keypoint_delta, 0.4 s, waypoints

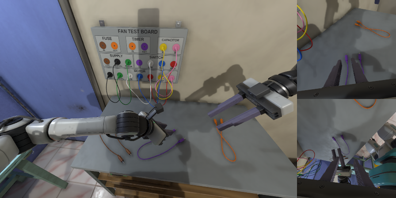R 241 305 246, -71 70 -7, 10 0 -100, 49. L 89 435 297, 57 71 41, 59 0 -81, 33. Base. Head 0 40. Camera 502, 0 64 77, 100 0 0

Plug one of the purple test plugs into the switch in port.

R500500500500500500500500500 L533551525501500501501500501 B500500500
